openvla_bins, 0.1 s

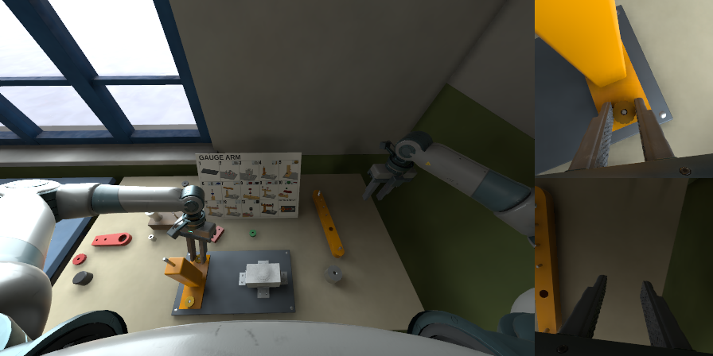R 421 74 712, 0 64 77, 100 -2 1, 46. L -255 298 661, -10 90 43, -97 -17 14, 30. Base. Head 0 50. Camera 735, 0 -64 -77

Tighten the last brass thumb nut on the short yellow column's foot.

128 128 128 128 128 128 91 128 128 128 128 155 161 55 128 128 128 128 128
